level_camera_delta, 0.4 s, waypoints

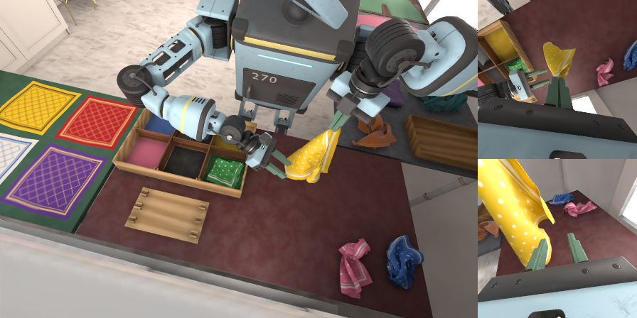R 198 594 323, 83 42 -37, -41 0 -91, 40. L 283 407 354, -1 100 0, 68 1 -73, 1. Base. Camera 793, 7 86 51, 100 -9 0

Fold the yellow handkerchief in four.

R548507488499498500500 L500500500500500500499
